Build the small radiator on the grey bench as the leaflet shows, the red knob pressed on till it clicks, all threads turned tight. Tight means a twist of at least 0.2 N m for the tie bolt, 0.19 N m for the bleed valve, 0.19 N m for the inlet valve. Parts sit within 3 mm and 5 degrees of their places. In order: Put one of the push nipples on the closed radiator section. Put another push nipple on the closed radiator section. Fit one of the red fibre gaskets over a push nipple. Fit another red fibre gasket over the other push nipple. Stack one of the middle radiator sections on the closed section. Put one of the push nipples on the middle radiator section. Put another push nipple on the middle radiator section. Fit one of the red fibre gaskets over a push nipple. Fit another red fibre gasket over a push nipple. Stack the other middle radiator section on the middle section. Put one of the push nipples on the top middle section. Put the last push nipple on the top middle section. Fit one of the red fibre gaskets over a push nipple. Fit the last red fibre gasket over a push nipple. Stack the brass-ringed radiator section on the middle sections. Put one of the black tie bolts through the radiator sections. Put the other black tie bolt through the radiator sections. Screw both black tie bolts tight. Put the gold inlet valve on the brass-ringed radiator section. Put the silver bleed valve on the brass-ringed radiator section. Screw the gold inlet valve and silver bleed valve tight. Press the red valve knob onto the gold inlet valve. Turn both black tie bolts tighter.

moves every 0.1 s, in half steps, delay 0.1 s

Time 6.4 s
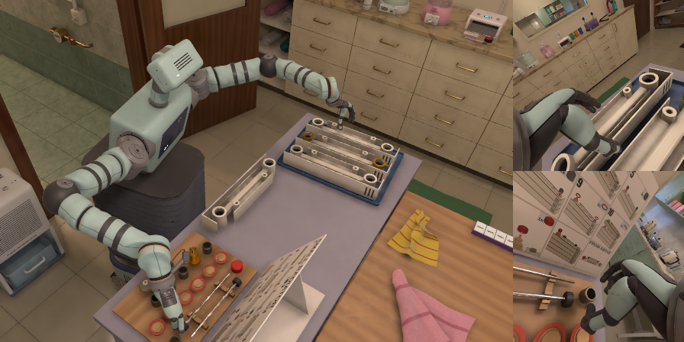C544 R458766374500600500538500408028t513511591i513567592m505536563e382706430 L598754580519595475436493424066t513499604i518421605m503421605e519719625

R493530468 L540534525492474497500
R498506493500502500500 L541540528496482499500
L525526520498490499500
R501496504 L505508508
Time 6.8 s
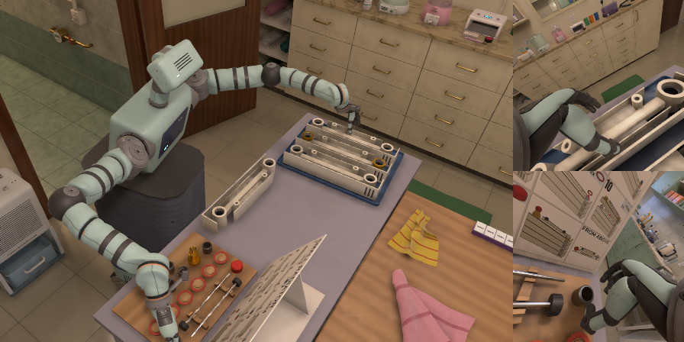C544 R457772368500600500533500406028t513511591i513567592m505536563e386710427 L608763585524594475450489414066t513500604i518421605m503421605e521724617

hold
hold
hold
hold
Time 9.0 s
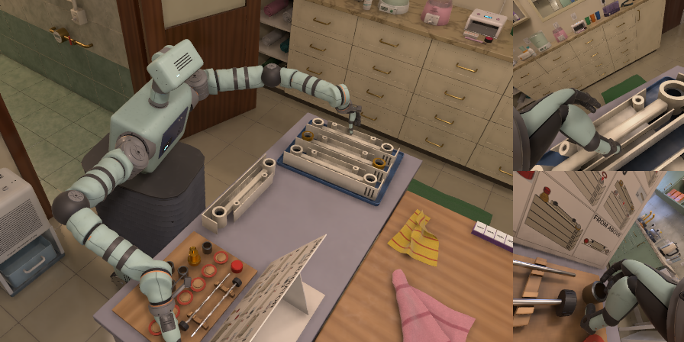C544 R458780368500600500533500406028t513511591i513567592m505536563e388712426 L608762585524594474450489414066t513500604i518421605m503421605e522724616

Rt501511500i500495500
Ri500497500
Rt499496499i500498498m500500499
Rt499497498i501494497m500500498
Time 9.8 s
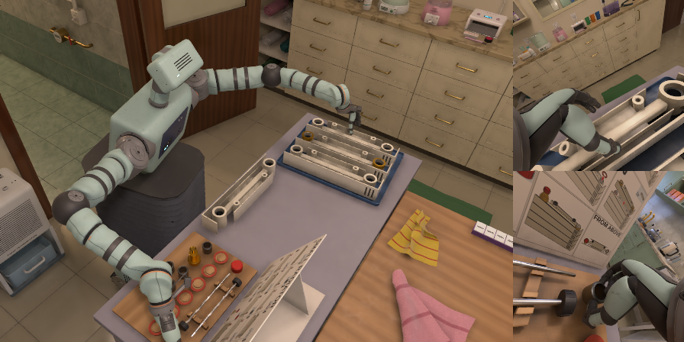C544 R458780368500600500533500406017t514517590i515557590m505536560e388712426 L608762585524594474450489414066t513500604i518421605m503421605e522724616

Rt500505499i500493499m500500497
Ri501493498
Ri501492497m500500497
R499488504
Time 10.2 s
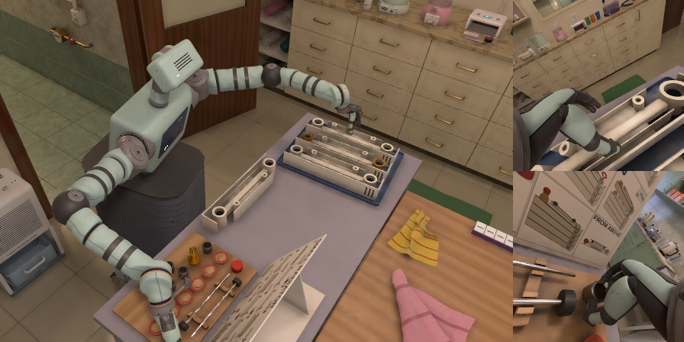C544 R458780368500600500533500406016t514518591i514557592m505536557e388712426 L608762585524594474450489414066t513500604i518421605m503421605e522724616

R499476504
R499464502m500501498
R500456506
R507438528500494500500
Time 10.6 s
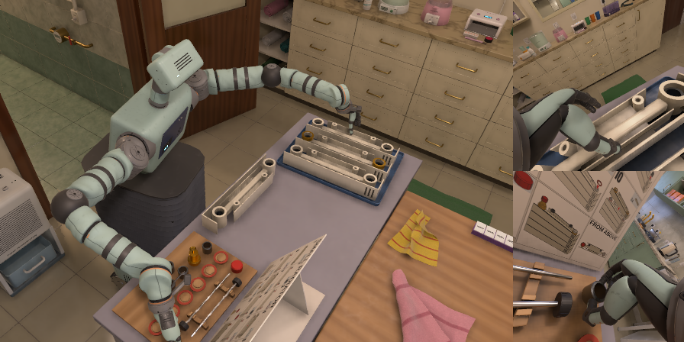C544 R458776368500600500533500406016t514518591i514557592m505537555e387711427 L608762585524594474450489414066t513500604i518421605m503421605e522724616

R517426553500488500500
R525442577500484500500
R532466594500482500500
R534482600500482500500
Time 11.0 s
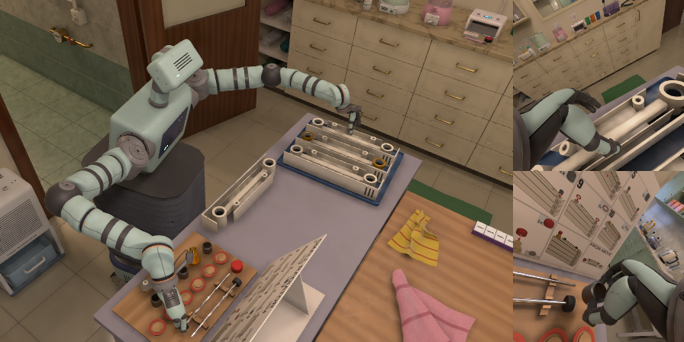C544 R462763379500600500541500409016t514518591i514557592m505537553e383707429 L608762585524594474450489414066t513500604i518421605m503421605e522724616

R536492600500484500500e505510493
R536496600502484501500
R535496602502484501500
R535496602501484498500
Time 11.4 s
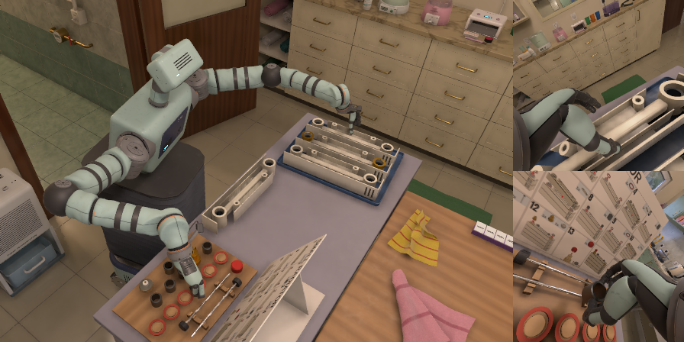C544 R470761400500600499552500415016t514518591i514557592m505537553e383707429 L608762585524594474450489414066t513500604i518421605m503421605e522724616

R537496603501484498500
R535496602502484501500
R535496602502484501500
R534496600502484501500
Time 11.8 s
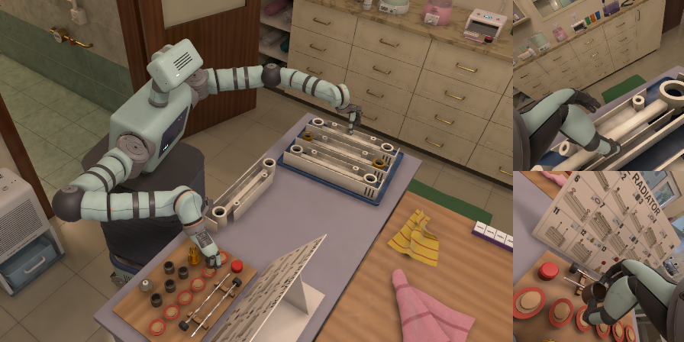C544 R478761423500600499562500421016t514518591i514557592m505537553e390710426 L608763585524594474450489414066t513500604i518421605m503421605e522724616

R534496600502484501500
R534496600501484498500
R536496600501484498500
R534496600500486500500
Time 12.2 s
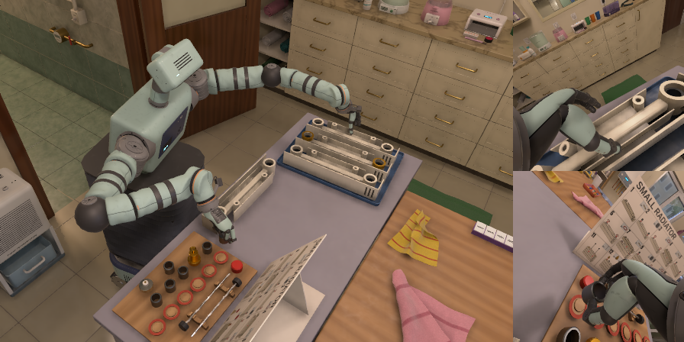C544 R486761445500600500571500430016t514518591i514557592m505537553e405715423 L608763585524594474450489414066t513500604i518421605m503421605e522724616

R534496600502486501500
R534496600502484501500
R534496600500484500500
R534496600501484498500
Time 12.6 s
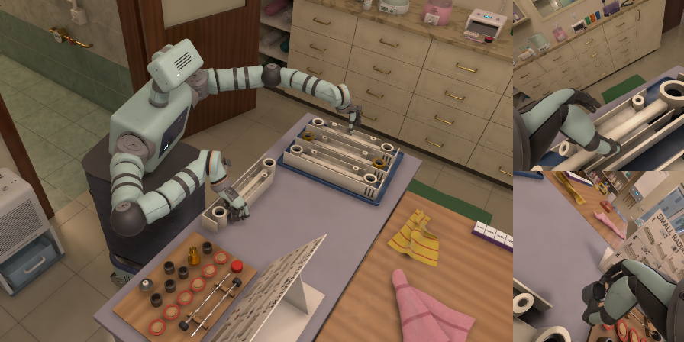C544 R495761467499600500579500438016t514518591i514557592m505537553e426719425 L608763585524594474450489414066t513500604i518421605m503421605e522724616

R532496599501484498500
R532496599502484501500
R532496599502484501500
R533496597501486498500
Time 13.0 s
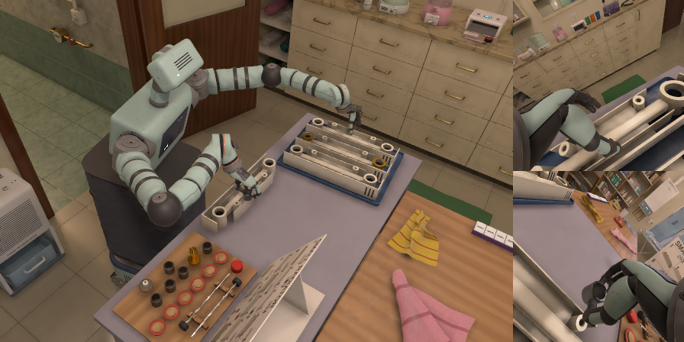C544 R503761489499600500586500448016t514518591i514557592m505537553e448719435 L608763585524594474450489414066t513500604i518421605m503421605e522724616

R535496598501486498500
R534496600503484499500
R532496599503484499500e560520570
R533498597503482499500
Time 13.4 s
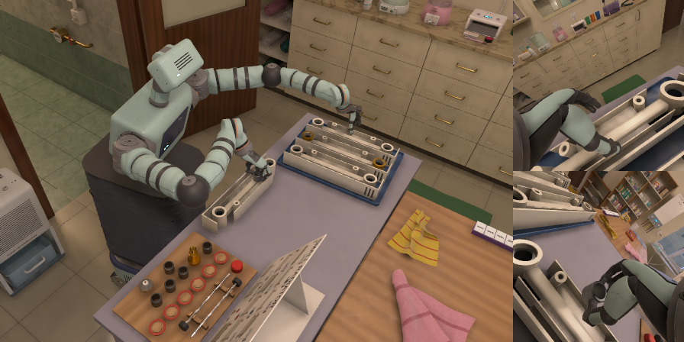C544 R512761511500600499591500458016t514518591i514557592m505537553e464718451 L608763585524594474450489414066t513500604i518421605m503421605e522724617

R534500595503480499500
R530508587501484498500
R525514573501490498500
R513510541503494499500
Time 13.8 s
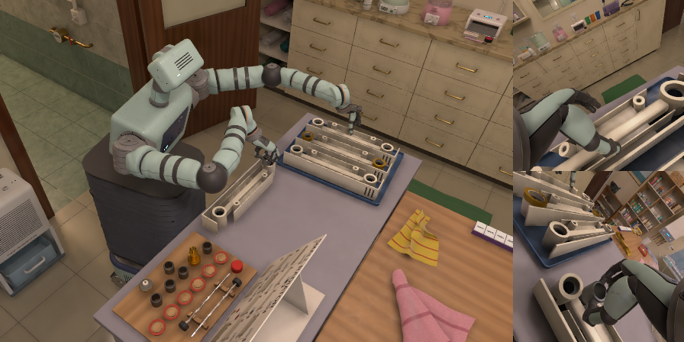C544 R519762532499600499596500471016t514518591i514557592m505537553e475721468 L608763585524594474450489414066t513500604i518421605m503421605e522724617

hold
hold
hold
hold
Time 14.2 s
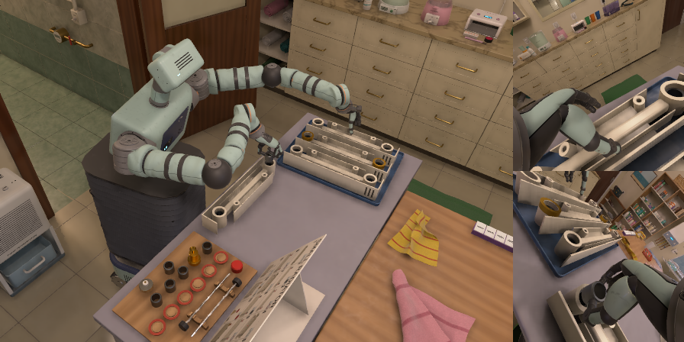C544 R521764538500600500596500473016t514518591i514557592m505537553e477723472 L608763585524594474450489414066t513500604i518421605m503421605e522724617

hold
hold
R495496496
hold
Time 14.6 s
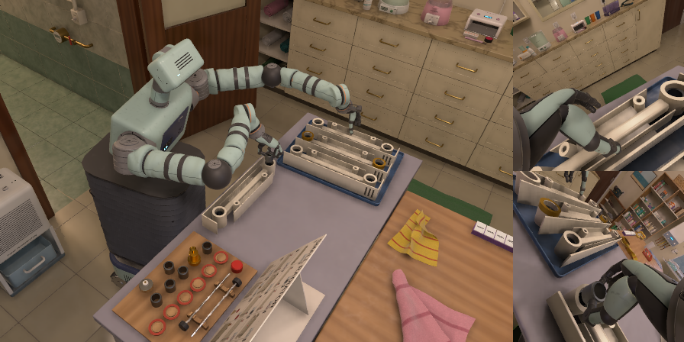C544 R521764538500600500596500473016t514518591i514557592m505537553e477723472 L608763585524594474450489414066t513500604i518421605m503421605e522724617

R497496497
hold
hold
R501498498
R501502496e503520499
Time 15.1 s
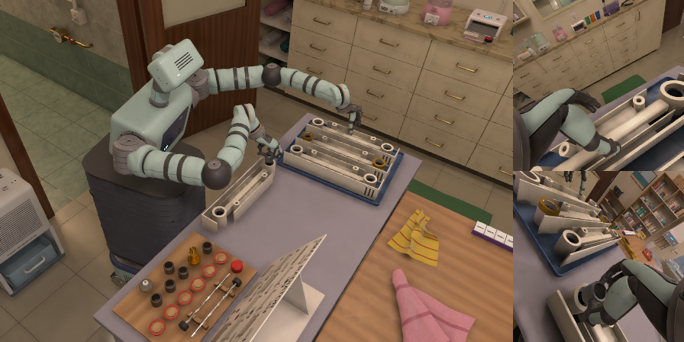C544 R521764537500600500596500473016t514518591i514557592m505537553e477723472 L608763585524594474450489414066t513500604i518421605m503421605e522724617

R499508496
R499514497
R498514499
R496514501
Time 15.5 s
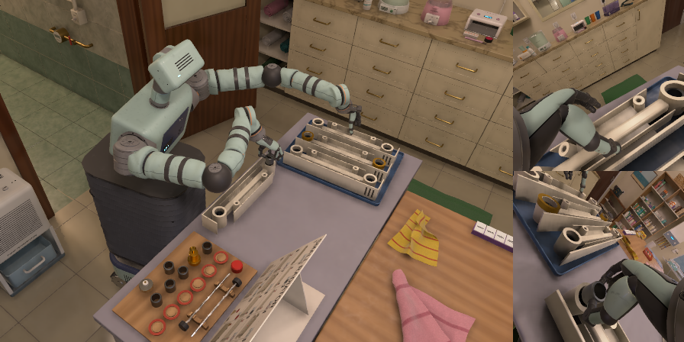C544 R522766537500600500596500473016t514518591i514557592m505537553e477726471 L608763585524594474450489414066t513500604i518421605m503421605e522724617

R496512501
R498510499t500504498i501495498m500500499
Rt500501499i500498499m500500499
R496498499t500499500i500501500m500500501
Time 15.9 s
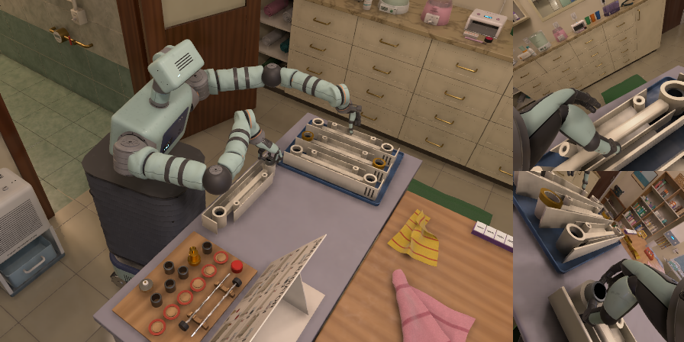C544 R522770537500600500596500473016t514518591i514557592m505537553e477728471 L608763585524594474450489414066t513500604i518421605m503421605e522724617

Rt500498500i500501500m500500501
Rt500497500i500502500
Rt500497500i500502500
Rt499495500i499507500m500500501
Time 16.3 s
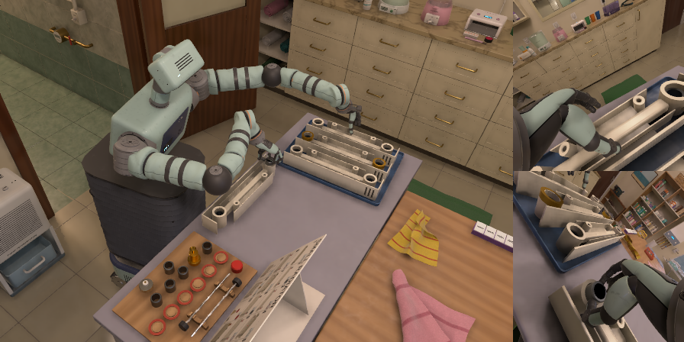C544 R522770537500600500596500473019t514516591i514559592m505537554e477729471 L608763585524594474450489414066t513500604i518421605m503421605e522724617

Rt499497499i499506499m500499504
Rm500499506
Rt500501499i500501499m500499506
Rm500500505
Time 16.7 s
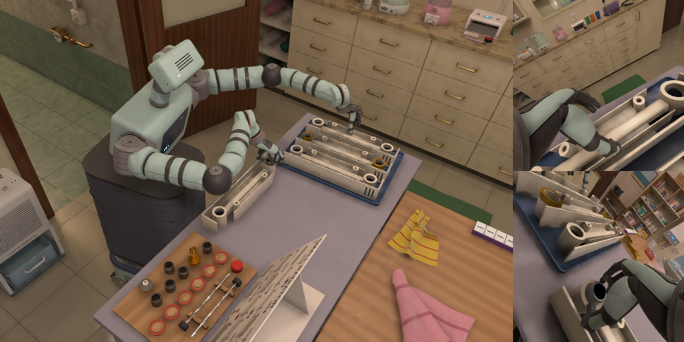C544 R522770537500600500596500473026t513513591i513565592m505536557e477729471 L608763585524594474450489414066t513500604i518421605m503421605e522724617

hold
hold
R496486499
R496476499
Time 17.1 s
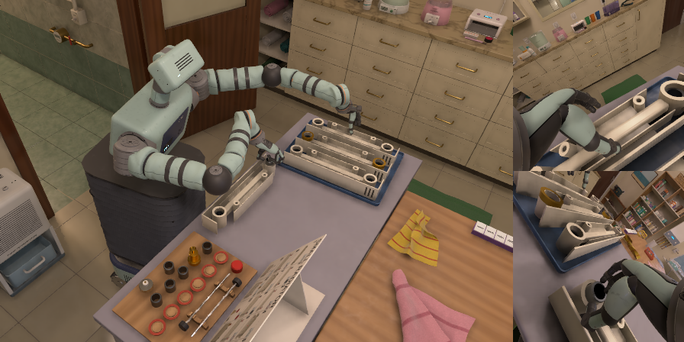C544 R522770537500600500596500473025t513514590i513565591m505536562e477729471 L608763585524594474450489414066t513500604i518421605m503421605e522724617

R498466499
R498462499
R496474499
hold
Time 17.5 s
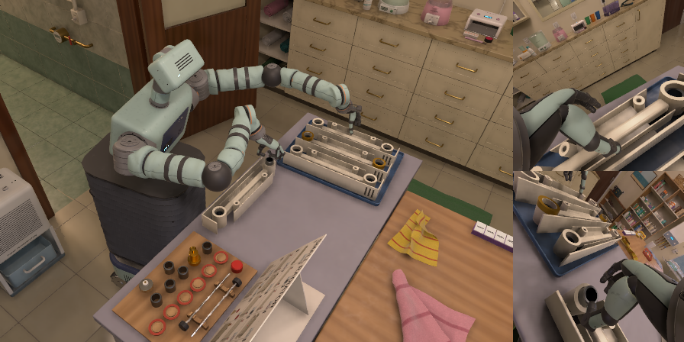C544 R522764537500600500596500473025t513514590i513565591m505536562e477724471 L608763585524594474450489414066t513500604i518421605m503421605e522724617

hold
hold
R478480467500506500500t500497500i500502500
R459468432500514500500
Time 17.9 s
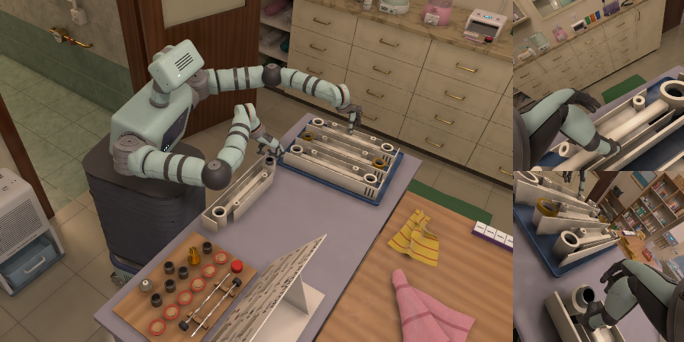C544 R521763536500600500596500472025t513514590i513565591m505536562e477723471 L608763585524594474450489414066t513500604i518421605m503421605e522724617

R446476414500522500500t500498500e461468431
R444490407500526500500e457478431
R444500407499524502500
R444504407499522502500
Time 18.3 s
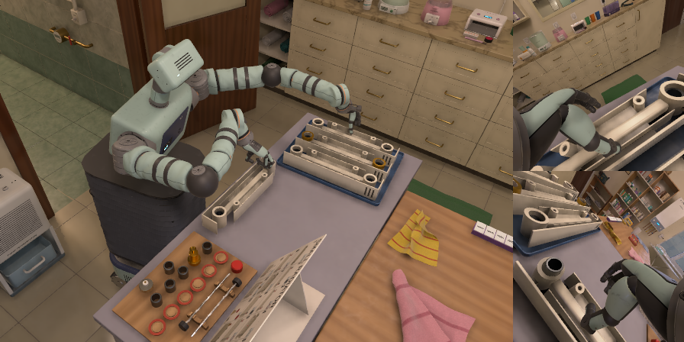C544 R510759517501600501590500457028t513511590i513567591m505536562e469716457 L608763585524594474450489414066t513500604i518421605m503421605e522724617

R442504407499522502500
R442504407497522501500e433496433
R442502407497522501500
R442502407499522502500
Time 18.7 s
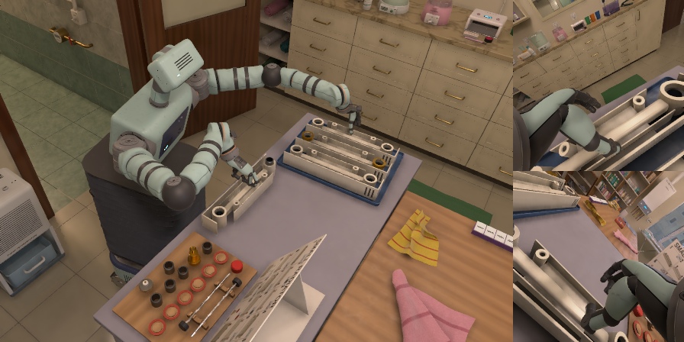C544 R498760497501600500582499443028t513511590i513567591m505536562e454712442 L608763585524594474450489414066t513500604i518421605m503421605e522724617

R442504407499522502500
R445504410499520502500
R458502429499516502500
R469500450499512502500
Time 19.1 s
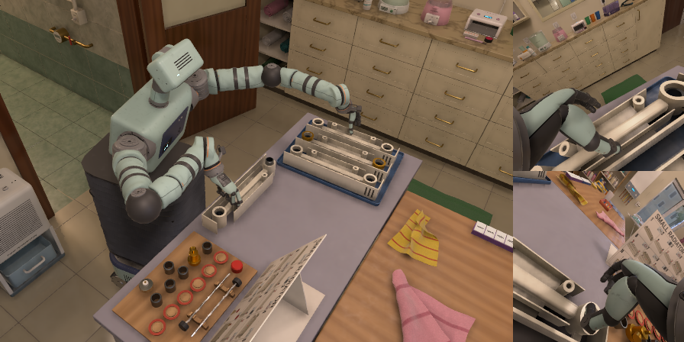C544 R486761477501600501573500431028t513511590i513567591m505536562e434712429 L608763585524594474450489414066t513500604i518421605m503421605e522724616

R474500461497510501500e462522482
R477502464497510501500e473564480
R476502461499510502500e481612476
R469500450500512500500e473636482
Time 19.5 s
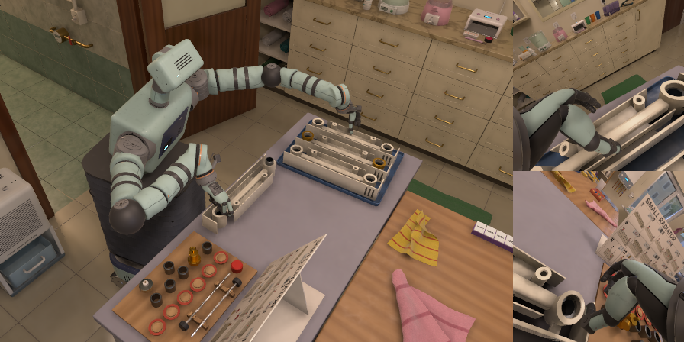C544 R481762468500600500567500426028t513511590i513567591m505536562e423718424 L608763585524594474450489414066t513500604i518421605m503421605e522724616

R464502442500514500500e461618490
R461504437498514499500e441574493
R454504426498516499500e413534494
R446504414498520499500e393514497
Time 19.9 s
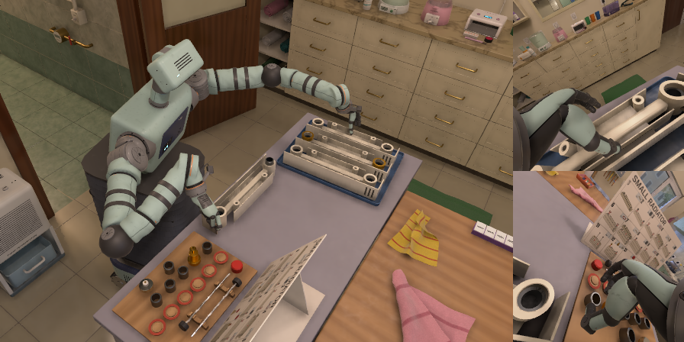C544 R473763454500600501559501419028t513511590i513567591m505536562e413740421 L608762585524594474450489414066t513500604i518421605m503421605e522724616

R443504409497522501500e394508504
R446504408497522501500e405512510
R446504408498522499500e411518517
R444504407498522499500
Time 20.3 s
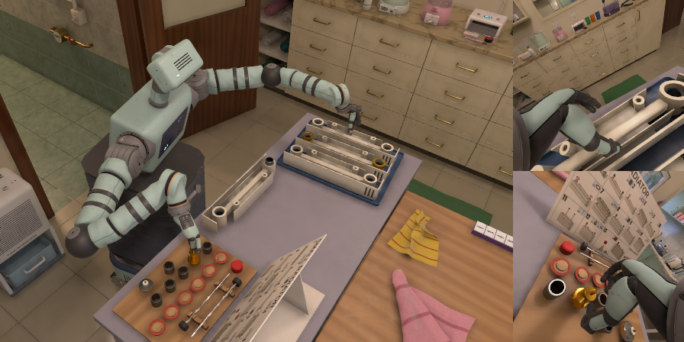C544 R461765434500600501546501411028t513511590i513567591m505536562e389744423 L608763585524594474450489414066t513500604i518421605m503421605e522724616

R442502409497522501500e443540522
R443506409499522502500e456536520
R446506408499526502500e470538519
R447510413497528501500
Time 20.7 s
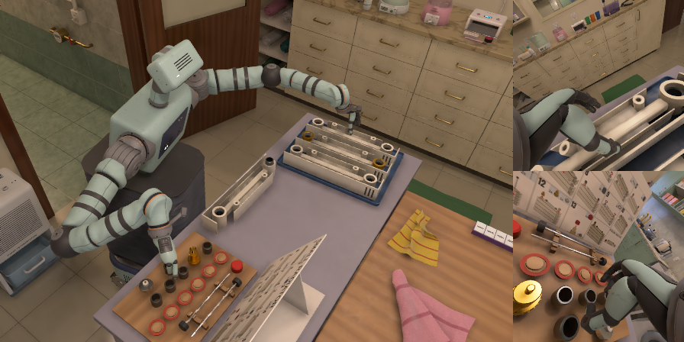C544 R449766414500600501530501405028t513511590i513567591m505536562e375752428 L608763585524594474450489414066t513500604i518421605m503421605e522725616

R453524425497520501500
R465532445498512499500
R480520472e510544514
R495506492
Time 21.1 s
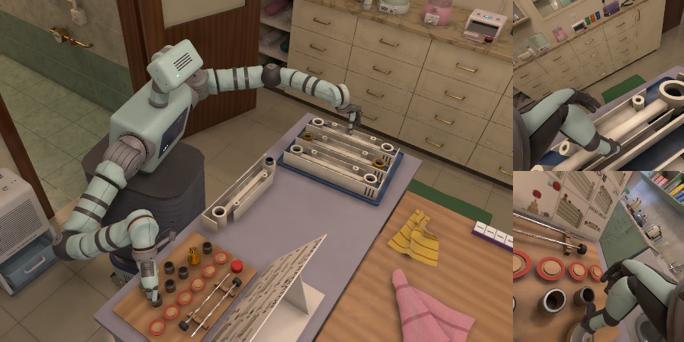C544 R439771399500600501517501401028t513511590i513567591m505536562e371763433 L608762585524594474450489414066t513500604i518421605m503421605e522724616

hold
hold
R499496504
hold
R501498504
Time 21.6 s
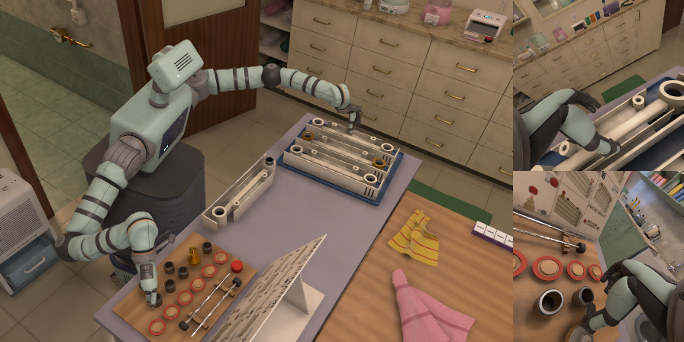C544 R439772399500600500517500401028t513511590i513567591m505536562e372766434 L608762585524594474450489414066t513500604i518421605m503421605e522724616

R502502505
R501510504
R499520504
R499524504
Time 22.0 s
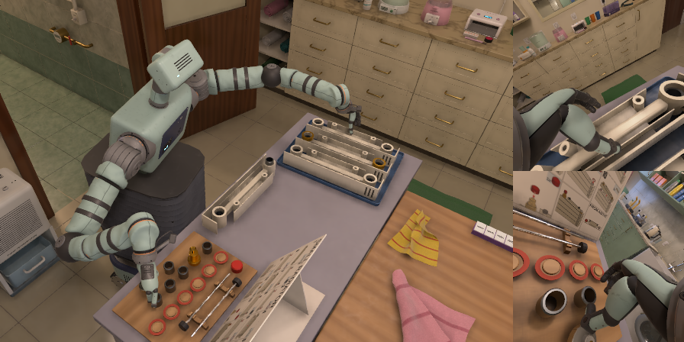C544 R440773399500600500517500401028t513511590i513567591m505536562e372767434 L608763585524594474450489414066t513500604i518421605m503421605e522724616

R499522502
R499516502
R499510502
R497504501
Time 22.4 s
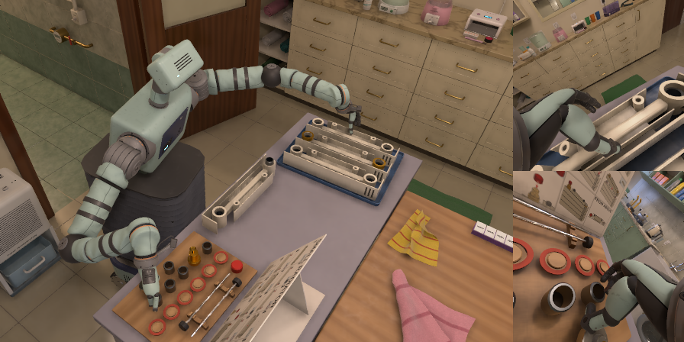C544 R440779399500600500517500401028t513511590i513567591m505536562e372772437 L608762585524594474450489414066t513500604i518421605m503421605e522724616

R497500501e508506503
Re508504501
hold
Rt500506500i500494500
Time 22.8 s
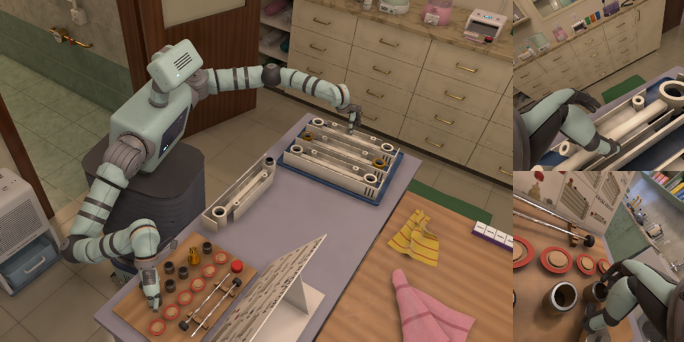C544 R440780399500600500517500401028t513511590i513567591m505536562e373773437 L608762585524594474450489414066t513500604i518421605m503421605e522724616

Rt501511500i501489500
Rt501511500i501488500
Rt501508500i500495500
Rt500501500i500500499
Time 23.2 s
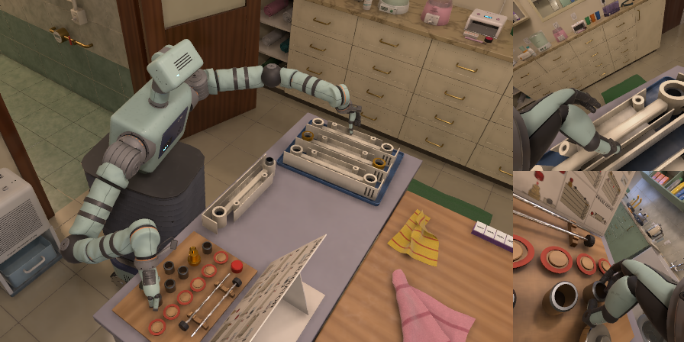C544 R440780399500600500517500401016t514519591i514559591m505536562e373773437 L608763585524594474450489414066t513500604i518421605m503421605e522724616

Rt499497499i500498498m500500499
Rt499499499i501494498m500500497
Ri501494498
Rt501504499i501493499m500500497
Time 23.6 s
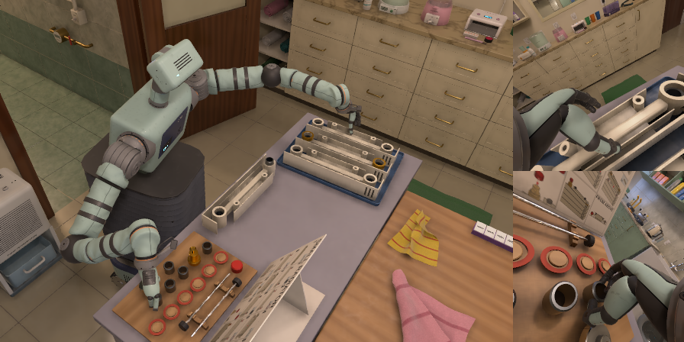C544 R440780399500600500517500401017t513517591i514558591m505536561e373773437 L608763585524594474450489414066t513500604i518421605m503421605e522724616

Rt501506498m500500497
Rt501506498i501493499
Ri501493498m500500497
hold
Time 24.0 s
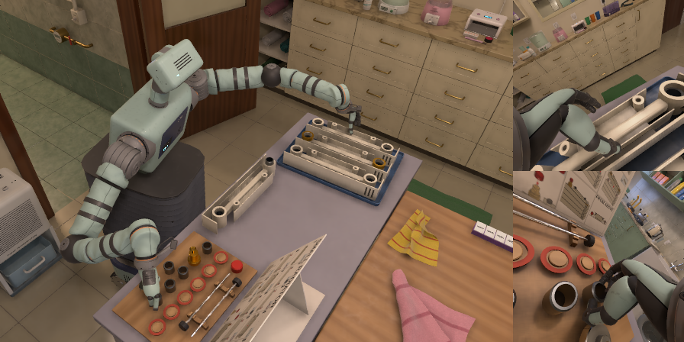C544 R440780399500600500517500401016t514518591i514557592m505537557e373773437 L608762585524594474450489414066t513500604i518421605m503421605e522724616

Rm500500498
Rm500500498
R499498504
hold
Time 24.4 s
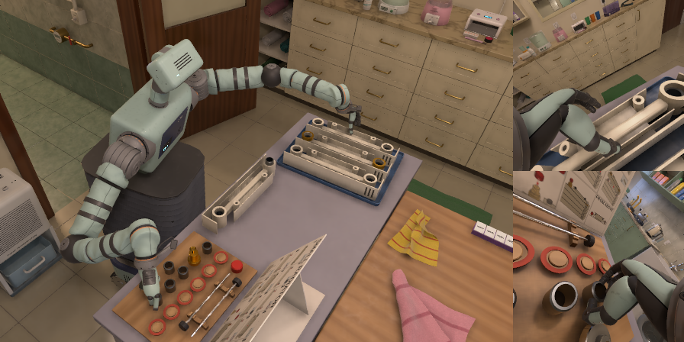C544 R440780399500600500517500401016t514519591i514558592m505537554e373773437 L608763585524594474450489414066t513500604i518421605m503421605e522724616

Rm500501499
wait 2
R497488501
R497476501
R499466502
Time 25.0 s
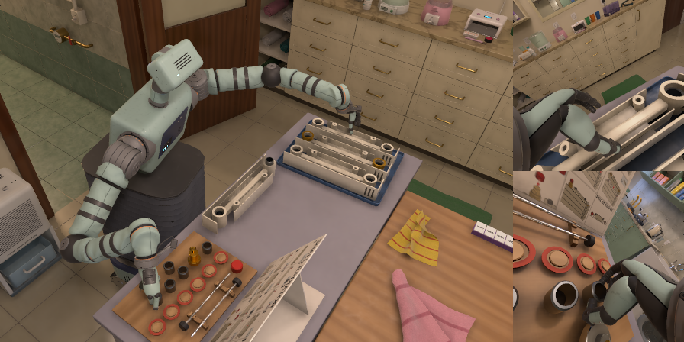C544 R440779399500600500517500401016t514519591i514558592m505538553e372772437 L608763585524594474450489414066t513500604i518421605m503421605e522724616

R501454504500498500500
R506436519500486500500e506456477
R515420535500470500500e511448474
R524416551500464500500e508440473
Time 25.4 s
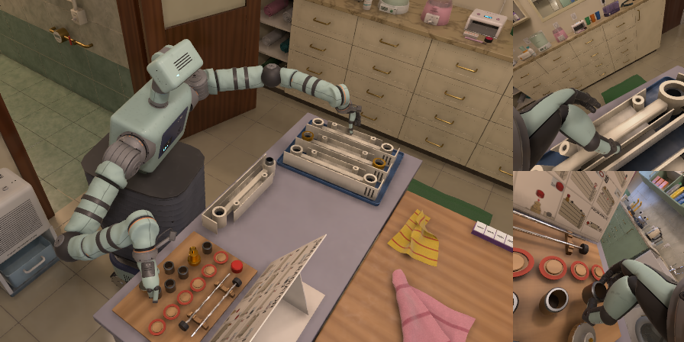C544 R441769401500600500522500402016t514519591i514558592m505538553e372764433 L608762585524594474450489414066t513500604i518421605m503421605e522724616

R529424561500464500500e513438475
R530442564500464500500e518452481
R531460567500464500500e521470484
R532472569503464499500e526478486
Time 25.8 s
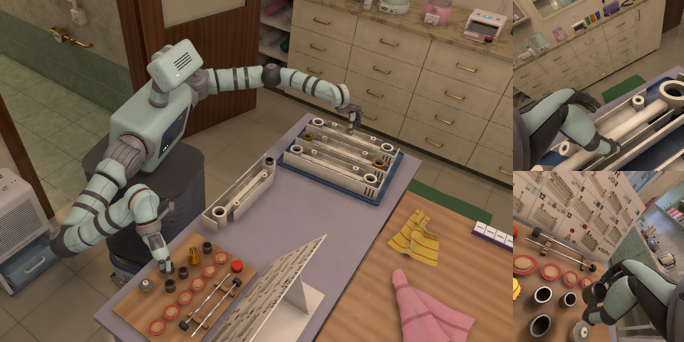C544 R447754413500600499548500412016t514519591i514558592m505538553e374752428 L608762585524594474450489414066t513500604i518421605m503421605e522724616

R535478572503462499500e528478487
R539480580500462500500e535472485
R541482585500464500500
R541482587503464499500
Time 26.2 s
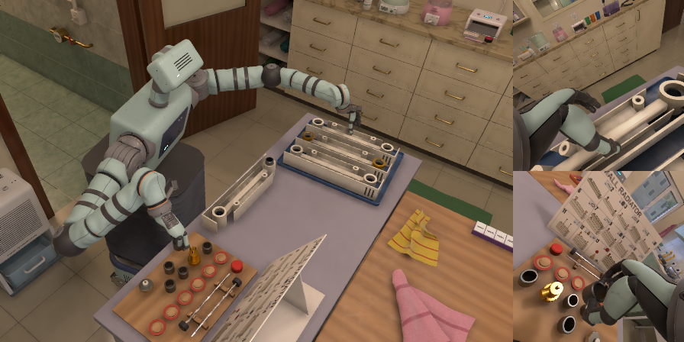C544 R455750429499600499570500429016t514519591i514558592m505538553e380746425 L608762585524594474450489414066t513500604i518421605m503421605e522724616

R541484587503462499500e545464487
R540486585503462499500e546462489
R538486582501462498500e546460491
R535490574501462498500
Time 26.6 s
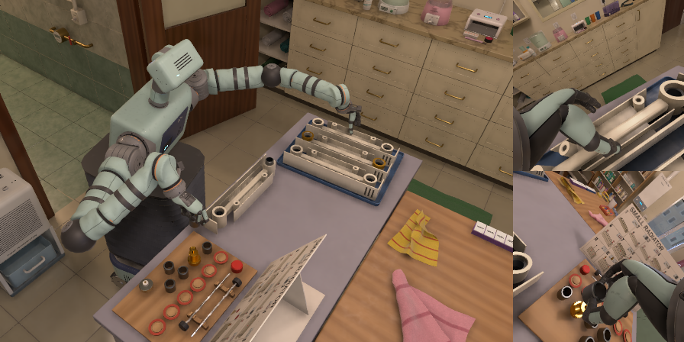C544 R465747448499600500587501451016t514519591i514558592m505538553e389735422 L608763585524594474450489414066t513500604i518421605m503421605e522724616

R532498569503462499500
R534510570503462497500e555504494
R534522570503462497500e572530496
R528542559503462499500e566564499
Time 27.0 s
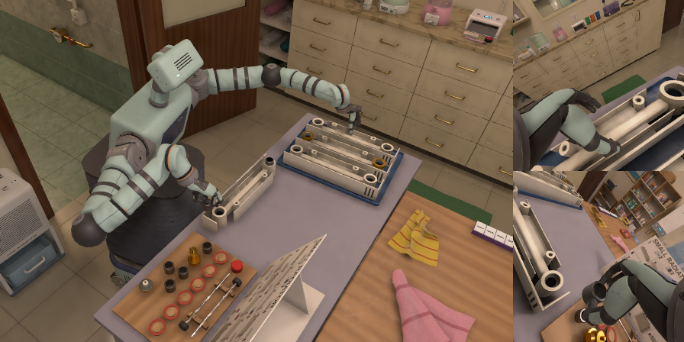C544 R473747463499600499597500477016t514519591i514558592m505538553e399729421 L608762585524594474450489414066t513500604i518421605m503421605e522724616

R522558546501464498500e552588504
R517562536501472498500e537586509
R511552527501480498500e526572511
R505528517500490500500e516544508
